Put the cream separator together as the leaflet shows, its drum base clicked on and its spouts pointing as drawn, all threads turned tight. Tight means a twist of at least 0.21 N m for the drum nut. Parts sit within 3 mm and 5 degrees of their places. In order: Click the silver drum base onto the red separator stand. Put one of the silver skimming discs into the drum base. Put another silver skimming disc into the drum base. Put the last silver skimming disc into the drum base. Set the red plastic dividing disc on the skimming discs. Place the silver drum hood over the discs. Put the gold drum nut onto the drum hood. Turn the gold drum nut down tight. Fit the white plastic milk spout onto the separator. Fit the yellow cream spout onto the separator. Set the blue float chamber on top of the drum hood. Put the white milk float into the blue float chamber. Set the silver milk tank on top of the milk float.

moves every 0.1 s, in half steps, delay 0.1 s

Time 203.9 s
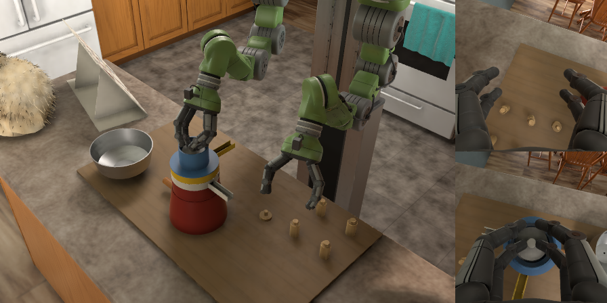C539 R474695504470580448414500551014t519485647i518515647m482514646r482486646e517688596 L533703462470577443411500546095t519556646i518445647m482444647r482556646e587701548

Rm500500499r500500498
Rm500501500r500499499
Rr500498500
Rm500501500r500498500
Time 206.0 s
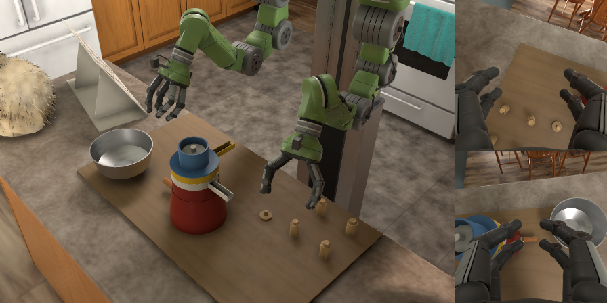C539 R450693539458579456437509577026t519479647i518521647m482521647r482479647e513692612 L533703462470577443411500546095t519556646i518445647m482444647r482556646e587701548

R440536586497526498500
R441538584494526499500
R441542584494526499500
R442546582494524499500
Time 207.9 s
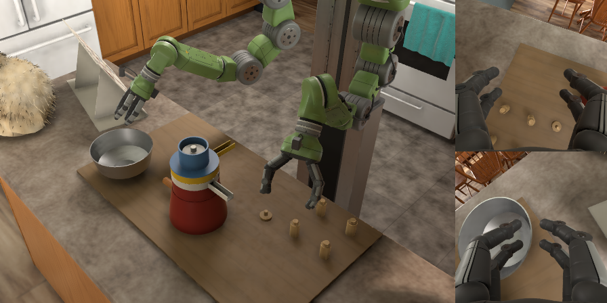C539 R414726582441575470481523595026t519479647i518521647m482521647r482479647e514711631 L533703462470577443411500546095t519556646i518445647m482444647r482556646e587701548

hold
hold
R501512498
R498526495
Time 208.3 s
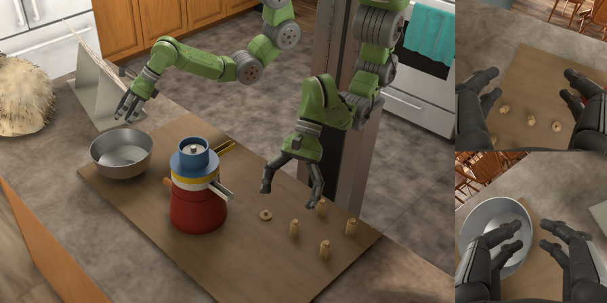C539 R414726582441575470480523595026t519479647i518521647m482521647r482479647e514711631 L533703462470577443411500546095t519556646i518445647m482444647r482556646e587701548

R496536491501500498500
R494540490
R494540490
R496538491
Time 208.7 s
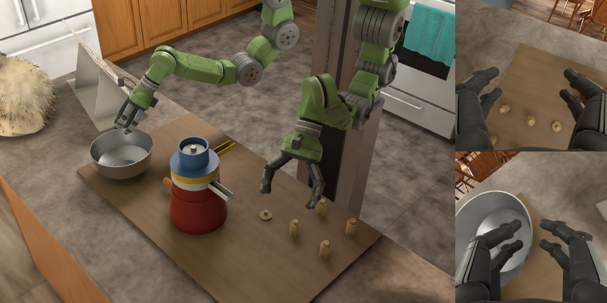C539 R413735579442576470481522596026t519479647i518521647m482521647r482479647e514712631 L533703462470577443411500546095t519556646i518445647m482444647r482556646e587701548

R499530493
R501522494t500504500i500497500m500496500r500504500
R502514497t500506500i500495500m500494500r500506500
R502508501
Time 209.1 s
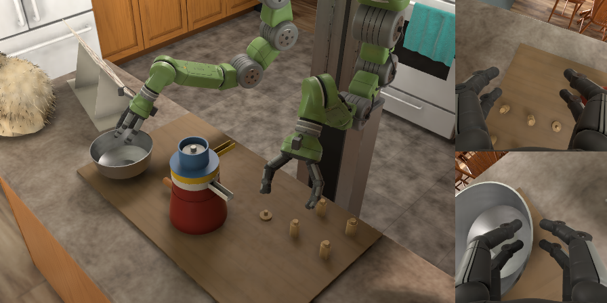C539 R412741577442576470481522596021t519482647i518519647m482518647r482481647e515714630 L533702462470577443411500546095t519556646i518445647m482444647r482556646e587701548

R502504501t500506500i500495500m500494500r500506500
Rt500506500i500495500m500494500r500506500
Rt500506500i500495500m500494500r500506500
Rt500506500i500495500m500494500r500506500
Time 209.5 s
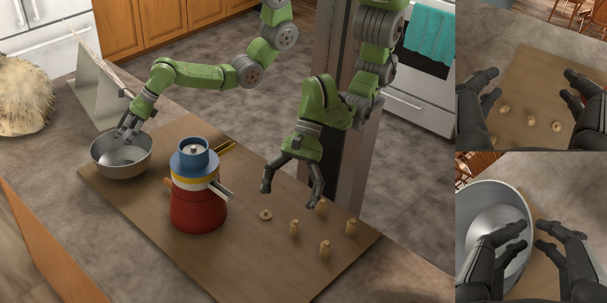C539 R412742577442576470481522596008t519489647i518513647m482512647r482488647e515714630 L533703462470577443411500546095t519556646i518445647m482444647r482556646e587701548

Rt500506500i500495500m500494500r500506500
Rt500505500i500495500m500494500r500506500
Rt500500499i500495500m500498499r500505499
Rt500503498i500498499m500495498
Rt500518490i500477487m500475485r500524486
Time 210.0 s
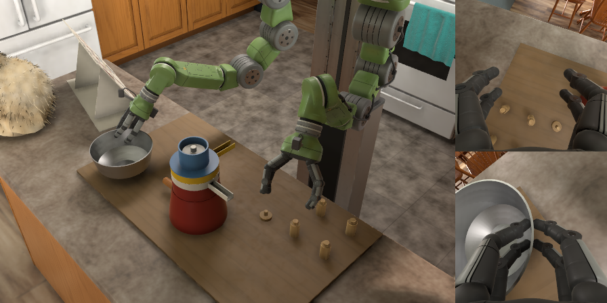C539 R412742577442576470481522595001t519492647i518509647m482508648r482492648e515714630 L533703462470577443411500546095t519556646i518445647m482444647r482556646e587701548

Rt500532480i500461470m500458468r500542468
R501496503t500539470i500452455m500449452r500550452
R502486501t500537471i500452456r500549453
R502474501r500548454
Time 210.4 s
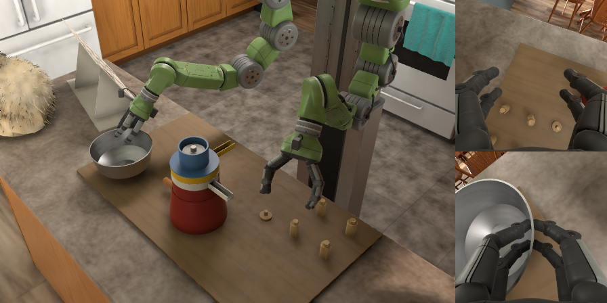C539 R412742577442576470481522596000t519495646i518507646m482506646r482495646e515714630 L533703462470577443411500546095t519556646i518445647m482444647r482556646e587701548

R502458501498498499500m500450454
R504442500498494499500
R511426493497490501500
R519416483496488500500
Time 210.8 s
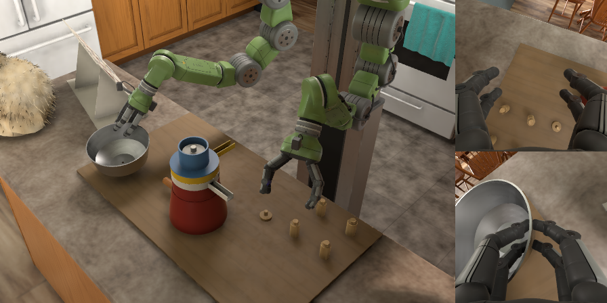C539 R412732577443576469478522595000t519495646i518507645m482506646r482495646e513711629 L533703462470577443411500546095t519556646i518445647m482444647r482556646e587701548

R526410474496484500500
R532410468497482498500
R538414462497482498500
R541418456496482500500
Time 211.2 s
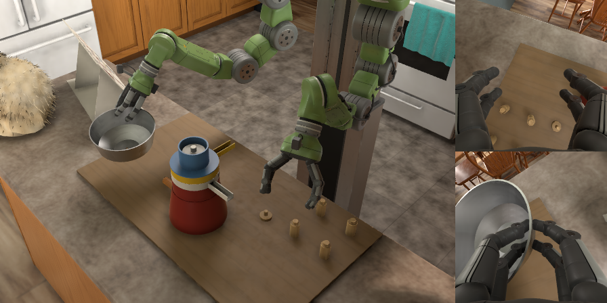C539 R417716572447576462468524592000t519495646i518507645m482506646r482495646e510707627 L533702462470577443411500546095t519556646i518445647m482444647r482556646e587701548

R545422452494482499500
R548424451495482497500
R549426450497482498500
R550430448497482498500
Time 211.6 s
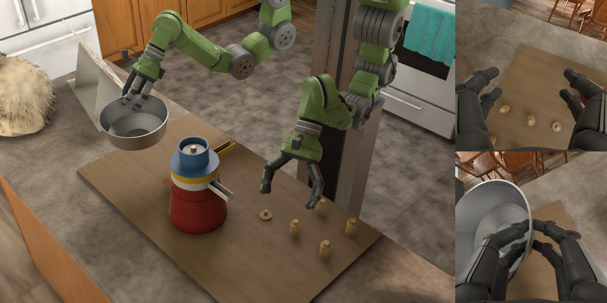C539 R427699561453575453456526586000t519495646i518507645m482506646r482495646e507700623 L533703462470577443411500546095t519556646i518445647m482444647r482556646e587701548

R551432446494484499500
R554436445494484499500
R555438444497482498500
R556440442497482498500
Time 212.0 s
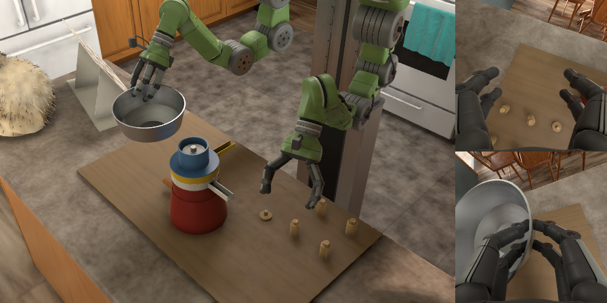C539 R438684549460574446446528579000t519495646i518507645m482506646r482495646e505693617 L533703462470577443411500546095t519556646i518445647m482444647r482556646e587701548

R559446441494482499500
R560452440494482499500
R560462440497482498500
R555474444497484498500
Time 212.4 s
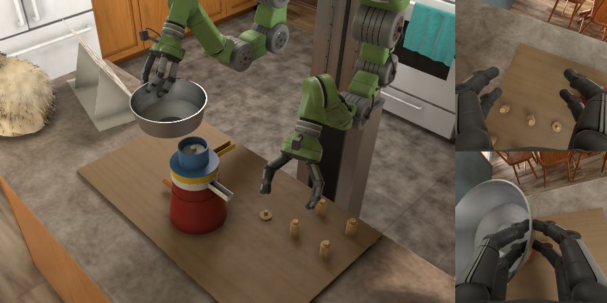C539 R452672533469573439435530570000t519495646i518507645m482506646r482494646e505684607 L533703462470577443411500546095t519556646i518445647m482444647r482556646e587701548

R544496456495488497500i500453458m500451455r500549453e512498486 Le498502499
R530516471496492500500
R516522488
R507518499
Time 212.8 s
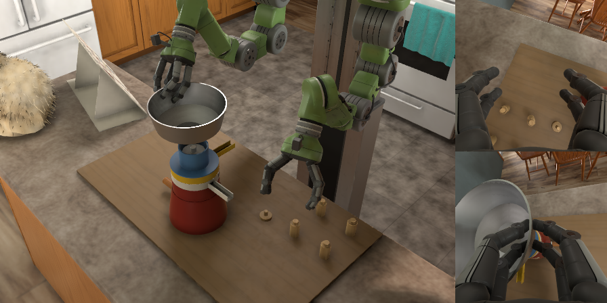C539 R461673524474573436430531564000t519495646i518507645m482506646r482495646e508685605 L533703462470577443411500546095t519556646i518445647m482444647r482556646e587701548

R502510504497500498500
hold
hold
hold
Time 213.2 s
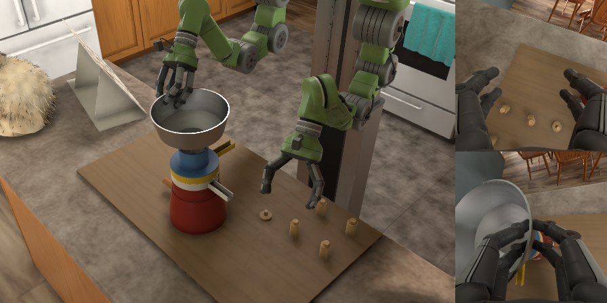C539 R461675523475572436430532564000t519495646i518507645m482506646r482495646e509686606 L533703462470577443411500546095t519556646i518445647m482444647r482556646e587701548

R502504504497500498500
R503512506495500497500
R503516506495500497500
R503514506
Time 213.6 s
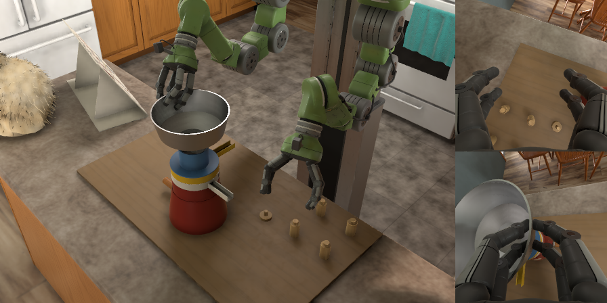C539 R461677524475571434430534563000t519495646i518507645m482506646r482495646e509689607 L533703462470577443411500546095t519556646i518445647m482444647r482556646e587701548

R502512505
R502508504
R502506501
R502506501
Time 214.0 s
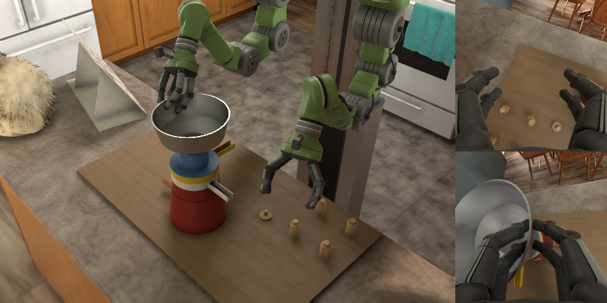C539 R462680524476571434430534563000t519495646i518507645m482506646r482495646e510691608 L533703462470577443411500546095t519556646i518445647m482444647r482556646e587701548

R502504504
R502504504t500529481i500461471m500459470r500541467
Rt500511495i500484493m500484493r500517492
R501500503t500499500i500500501m500500501r500500501
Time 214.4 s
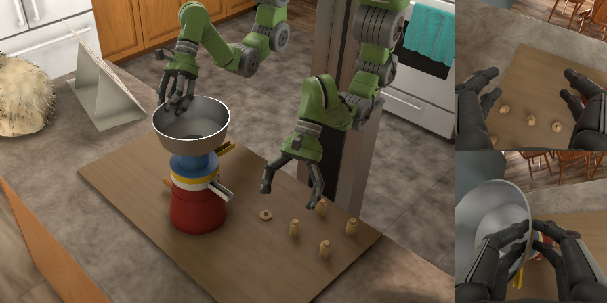C539 R462682524476571434430534563000t518495646i518507645m482506646r482494647e510692609 L533703462470577443411500546095t519556646i518445647m482444647r482556646e587701548

Rt500499500i500501500m500501500r500499500
R501500503500500500500t500499499i500502499m500501499r500499499
Rt500499499i500502499m500502499r500499498
Rt500495499i500505499m500505499r500494498
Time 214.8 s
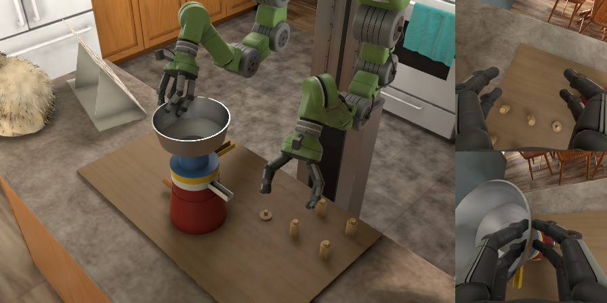C539 R462682524476571434430534563001t518492647i518509646m482509647r482491648e510692609 L533703462470577443411500546095t519556646i518445647m482444647r482556646e587701548

Rt500488500i500512501m500512500r500487499
Rt500486500i500514501m500515500r500485500
Ri500510501m500511501r500490501
Rm500505500
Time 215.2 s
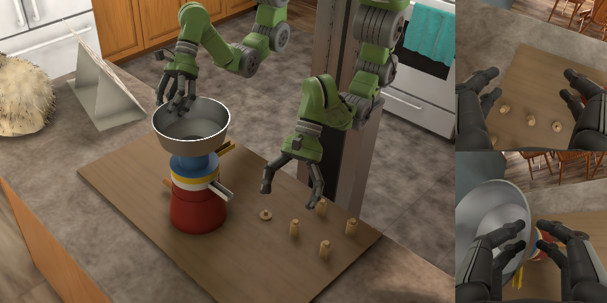C539 R462682524476571434430535563025t518480646i518521646m482520646r482480646e510692609 L533703462470577443411500546095t519556646i518445647m482444647r482556646e587701548

Ri500501500m500501500r500499500
hold
hold
R500486504
R498472508
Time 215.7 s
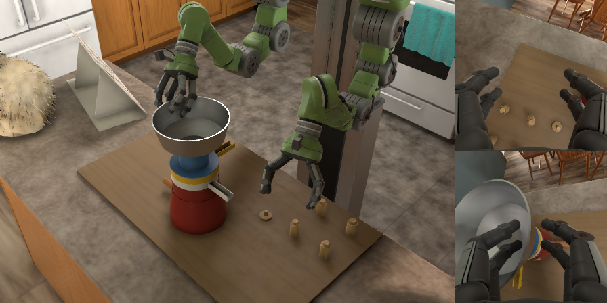C539 R461681524476571434430534563030t518477646i518523647m482523646r482477646e510691609 L533703462470577443411500546095t519556646i518445647m482444647r482556646e587701548

R497458510
R492446514t500497500i500503500m500504500r500496500
R483438525502504504500t500491500i500509500m500509500r500491500
R474440538506508506500t500486500i500514500m500514500r500486500
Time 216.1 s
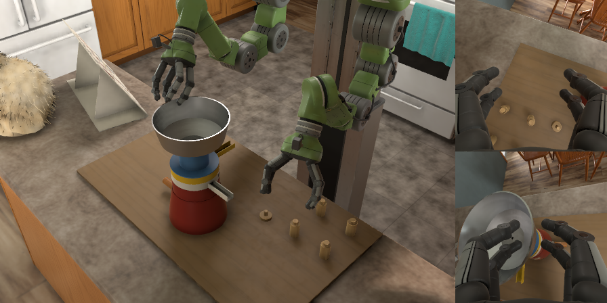C539 R459670527474571435431533564036t518474646i518526647m482526647r482474647e507684607 L533703462470577443411500546095t519556646i518445647m482444647r482556646e587701548

R464472555509512508500i500512500m500512500r500488500
R454512568511514509500i500508500
R452538572514514508500e500524525
R453548570514514508500e501534523 Le500498500
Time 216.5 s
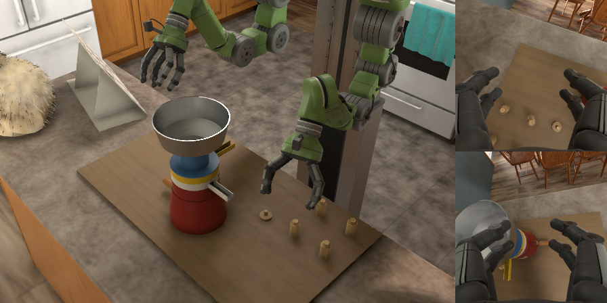C539 R449670541464574443435524572058t518463646i518537647m482537647r482463647e506684611 L533703462470577443411499546095t519556646i518445647m482444647r482556646e587702547

R456556565513516510500
R458556561513516510500
R461560561512516507500
R462562559511514509500
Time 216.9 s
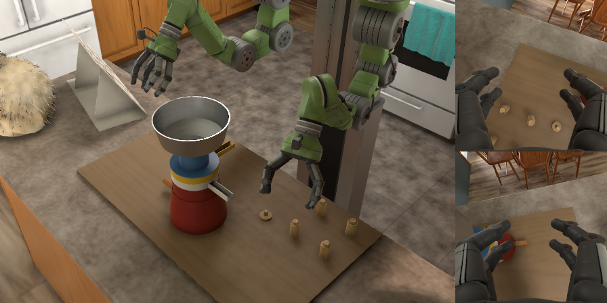C539 R440681553455576454442514580059t518463646i518538647m482537647r482463647e507690616 L533702462470577443411500546095t519556646i518445647m482444647r482556646e587701548

R461562556513514510500
R463558553512514507500
R469552547510512506500
R477544537508510507500
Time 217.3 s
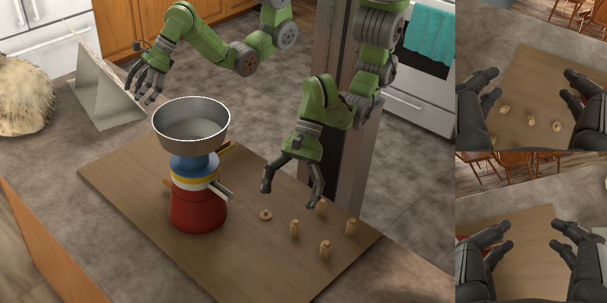C539 R431696566446577466451503587059t518463646i518538647m482538647r482463647e511699623 L533703462470577443411500546095t519556646i518445647m482444647r482556646e587701548

R484532528504506505500
R491520520503504502500
R496510511
R501502503500500500500
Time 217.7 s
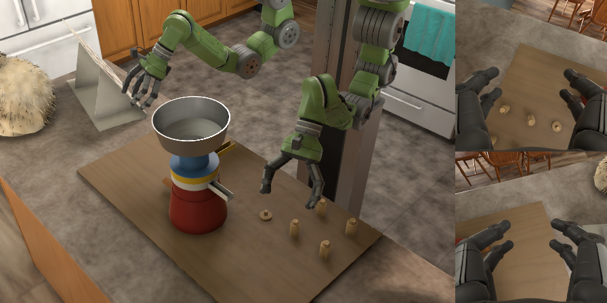C539 R428701570443577470454500589059t518463646i518538647m482538647r482463647e512702624 L533702462470577443411500546095t519556646i518445647m482444647r482556646e587701548

hold
R502498501
hold
hold
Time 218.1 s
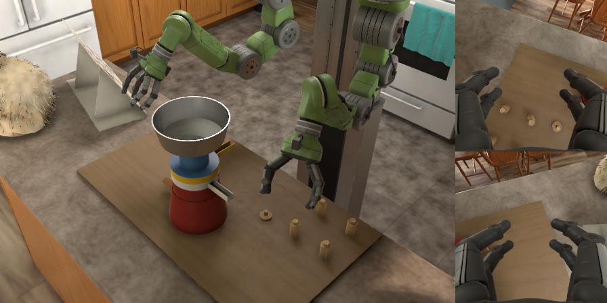C539 R428701570443577470453500588059t518463646i518538647m482538647r482463647e512702625 L533703462470577443411500546095t519556646i518445647m482444647r482556646e587701548

hold
hold
hold
hold
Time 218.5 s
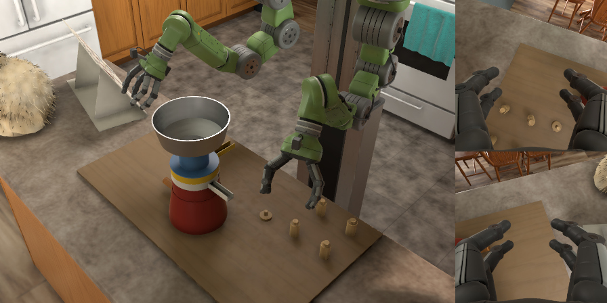C539 R428701570443577470453500588059t518463646i518538647m482538647r482463647e512702625 L533703462470577443411500546095t519556646i518445647m482444647r482556646e587701548

done
